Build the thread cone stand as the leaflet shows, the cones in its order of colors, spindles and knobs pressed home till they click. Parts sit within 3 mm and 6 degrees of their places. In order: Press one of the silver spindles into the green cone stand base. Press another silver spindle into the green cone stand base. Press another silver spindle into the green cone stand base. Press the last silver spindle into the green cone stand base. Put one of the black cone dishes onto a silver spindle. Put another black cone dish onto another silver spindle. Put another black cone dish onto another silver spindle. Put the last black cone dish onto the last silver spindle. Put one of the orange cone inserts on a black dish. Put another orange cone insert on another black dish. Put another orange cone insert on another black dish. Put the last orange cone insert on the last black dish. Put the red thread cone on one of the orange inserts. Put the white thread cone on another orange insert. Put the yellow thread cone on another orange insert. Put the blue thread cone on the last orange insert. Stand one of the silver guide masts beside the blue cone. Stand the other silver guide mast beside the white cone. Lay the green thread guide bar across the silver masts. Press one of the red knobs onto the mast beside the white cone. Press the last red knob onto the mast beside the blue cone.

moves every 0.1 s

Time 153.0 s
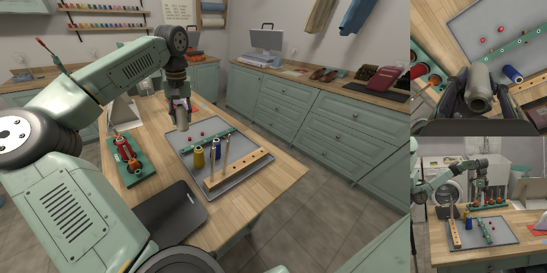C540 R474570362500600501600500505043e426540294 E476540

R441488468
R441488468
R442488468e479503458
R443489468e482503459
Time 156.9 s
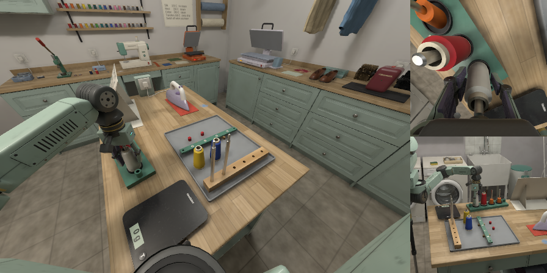C540 R428599337500600500600500505055e403559253 E476540

hold
hold
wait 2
R500487500
R501474500
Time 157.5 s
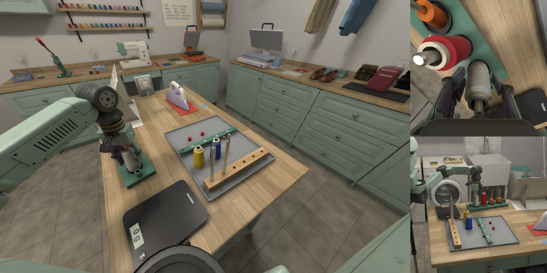C540 R428598337500600500600500505057e404558253 E476540

R501459499
R501452498
R502449495
R504457492
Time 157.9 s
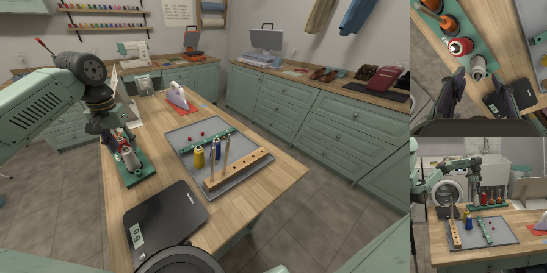C540 R429579336500600501600500506056e406549254 E476540

R505472488
R505488486e502492490
R504498490e501496491
hold
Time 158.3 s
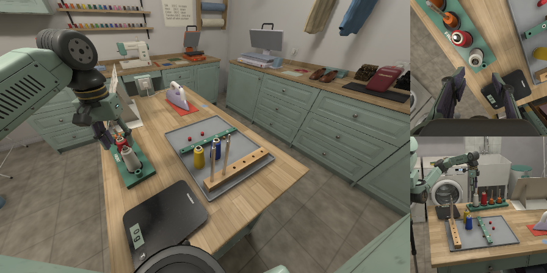C540 R431572332500600501600500505056e408545251 E476540

hold
R499500500
hold
hold
